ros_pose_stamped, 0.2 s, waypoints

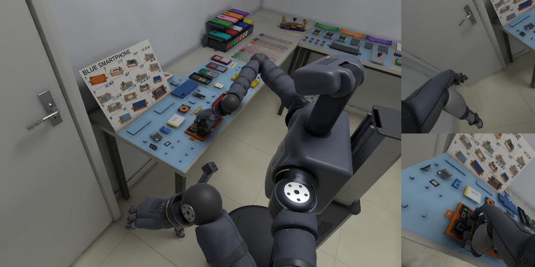R 452 -154 25, -1 3 -100, 97 -25 -2, 7, tips 17 30 107, 18 60 108, 6 43 66, -10 41 59, -22 41 54. L 365 405 219, 0 0 -100, -100 0 0, 96, tips 15 12 123, 21 -106 124, 4 -106 125, -13 -107 122, -28 -104 102. Base. Camera 203 635 800, 23 -68 -69, -93 -37 7
right_pose: {position: {x: 0.4521, y: -0.1537, z: 0.0253}, orientation: {x: -0.790, y: -0.612, z: -0.005, w: 0.017}}
right_gripper: {position: 0.0066}
right_thumb: {thumb_x: 0.0174, thumb_y: 0.0299, thumb_z: 0.1068}
right_index: {index_x: 0.0185, index_y: 0.0597, index_z: 0.1082}
right_middle: {middle_x: 0.0061, middle_y: 0.0434, middle_z: 0.0658}
right_ring: {ring_x: -0.0096, ring_y: 0.0411, ring_z: 0.0588}
right_little: {little_x: -0.0215, little_y: 0.0405, little_z: 0.0537}
left_pose: {position: {x: 0.3646, y: 0.4052, z: 0.2188}, orientation: {x: 0.707, y: -0.707, z: 0.000, w: 0.000}}
left_gripper: {position: 0.0960}
left_thumb: {thumb_x: 0.0151, thumb_y: 0.0120, thumb_z: 0.1231}
left_index: {index_x: 0.0211, index_y: -0.1057, index_z: 0.1242}
left_middle: {middle_x: 0.0040, middle_y: -0.1062, middle_z: 0.1253}
left_ring: {ring_x: -0.0125, ring_y: -0.1069, ring_z: 0.1215}
left_little: {little_x: -0.0281, little_y: -0.1044, little_z: 0.1022}
base: {forward: 0.0000, left: 0.0000, turn_left: 0.000}

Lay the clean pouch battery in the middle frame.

right_pose: {position: {x: 0.4512, y: -0.1539, z: 0.0362}, orientation: {x: -0.790, y: -0.613, z: -0.005, w: 0.017}}
right_gripper: {position: 0.0063}
right_thumb: {thumb_x: 0.0173, thumb_y: 0.0319, thumb_z: 0.1068}
right_index: {index_x: 0.0177, index_y: 0.0626, index_z: 0.1088}
right_middle: {middle_x: 0.0061, middle_y: 0.0434, middle_z: 0.0718}
right_ring: {ring_x: -0.0096, ring_y: 0.0401, ring_z: 0.0627}
right_little: {little_x: -0.0215, little_y: 0.0395, little_z: 0.0577}
left_pose: {position: {x: 0.3648, y: 0.4054, z: 0.2188}, orientation: {x: 0.707, y: -0.707, z: 0.000, w: 0.000}}
